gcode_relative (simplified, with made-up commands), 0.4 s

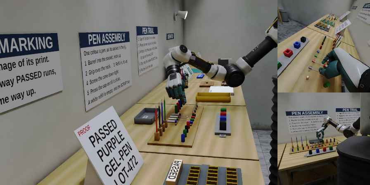R 535 -239 86, -23 23 -95, 59 80 5, 7, tips 15 31 124, 15 62 126, 7 44 74, -10 40 66, -22 39 59. Base. Camera 1095 922 394, -28 -94 -20, -95 30 -5

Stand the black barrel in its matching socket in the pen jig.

G91 G1 X-0.5 Y0.5 Z-19.9 A0.0 B0.0 C0.0 S6.9
